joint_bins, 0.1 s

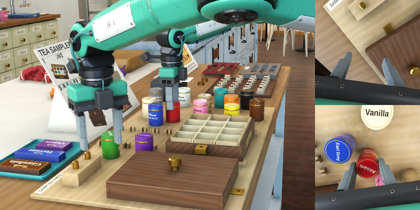R joints 88 35 -99 88 -91 80 -127, 648 -185 67, 0 0 -100, 0 -100 0, 43. L joints 111 49 -123 90 105 -73 -10, 641 349 129, 0 -1 -100, -70 -71 1, 63. Torso joints 556. Base. Camera 231 1196 451, 31 -92 -26, -95 -31 -3

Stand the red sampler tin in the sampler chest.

131 129 129 129 130 131 128 80 128 128 128 128 128 128 128 146 128 128 128 128
